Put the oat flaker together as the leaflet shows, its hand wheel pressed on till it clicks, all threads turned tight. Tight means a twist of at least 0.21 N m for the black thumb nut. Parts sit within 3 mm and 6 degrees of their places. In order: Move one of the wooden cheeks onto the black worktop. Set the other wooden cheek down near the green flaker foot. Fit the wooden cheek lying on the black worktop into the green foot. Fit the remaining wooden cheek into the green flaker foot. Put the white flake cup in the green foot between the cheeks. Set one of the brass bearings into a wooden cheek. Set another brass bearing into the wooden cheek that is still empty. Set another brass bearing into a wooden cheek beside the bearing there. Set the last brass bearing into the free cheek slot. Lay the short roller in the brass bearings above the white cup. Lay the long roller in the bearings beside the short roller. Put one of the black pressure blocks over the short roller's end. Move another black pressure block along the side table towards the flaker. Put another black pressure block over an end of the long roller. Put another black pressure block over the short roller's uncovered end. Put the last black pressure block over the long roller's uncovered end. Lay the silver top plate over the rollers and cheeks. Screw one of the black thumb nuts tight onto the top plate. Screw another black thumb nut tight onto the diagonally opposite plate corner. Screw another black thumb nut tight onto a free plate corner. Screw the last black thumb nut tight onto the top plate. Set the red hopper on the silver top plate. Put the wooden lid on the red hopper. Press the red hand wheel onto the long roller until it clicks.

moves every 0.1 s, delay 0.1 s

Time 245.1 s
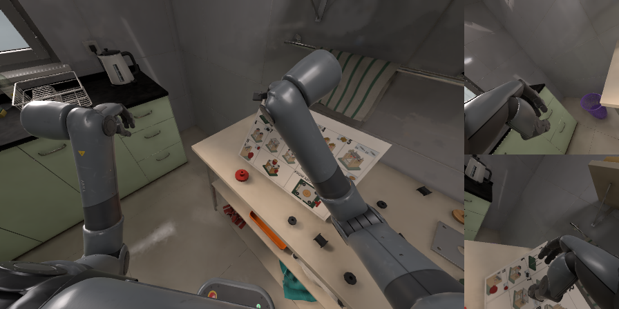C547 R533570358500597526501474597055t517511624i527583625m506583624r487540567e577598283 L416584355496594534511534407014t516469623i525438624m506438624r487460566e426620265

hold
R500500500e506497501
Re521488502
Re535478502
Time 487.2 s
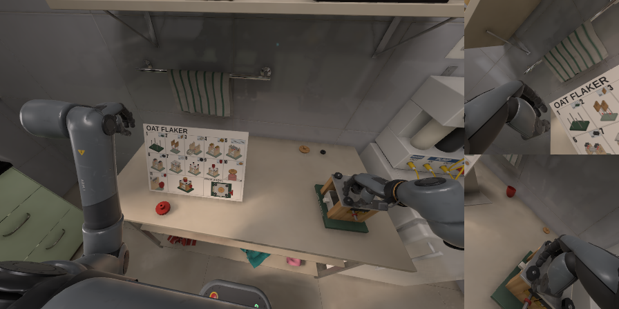C547 R601624316500600501497499600016t513520624i525562623m506544575r487540566e620516228 L416584355496594534511534407014t516469623i525438624m506438624r487460566e425619265

R486500495t505507499
R495500486i500503500
R505500480t503507499 L500501501
R510500488t500501500i500501500
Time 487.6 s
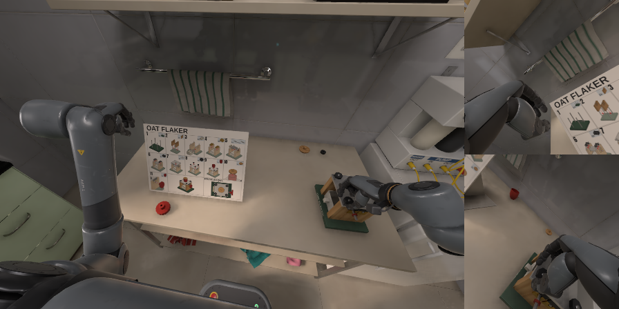C547 R598624311500600501497499600013t517526623i525567625m506544575r487540566e621515223 L416584355496594534511534407014t516469623i525438624m506438624r487460566e426619265

R513500498t499499500
R517501502
R517501505i499492499 L502500501
R509501513i499490498 L503499500
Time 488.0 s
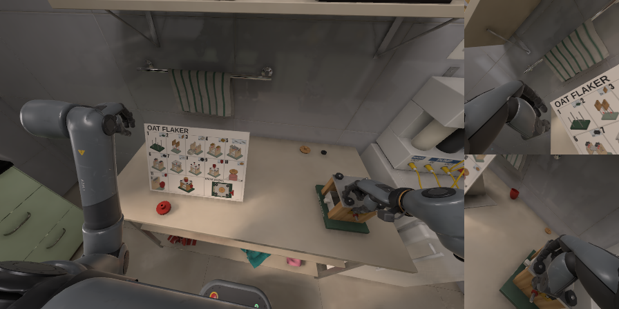C547 R603624310500600502497498600017t517526623i526574626m506544575r487540566e621516222 L416584355496594534511534407014t516469623i525438624m506438624r487460566e426619265

R497501519i499491498
R489500511i500497499
R486499502i500501500 L497501500
R484499498i500503501
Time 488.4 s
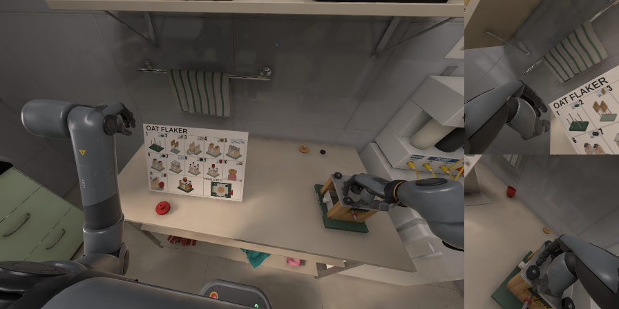C547 R601624315500600501497499600015t514522623i525565624m506544575r487540566e620516228 L417584355496594534511534407014t516469623i525438624m506438624r487460566e425619265

R485500495t504504501 L498500499
R495499486t505506500
R504499481
R510500489t501501500
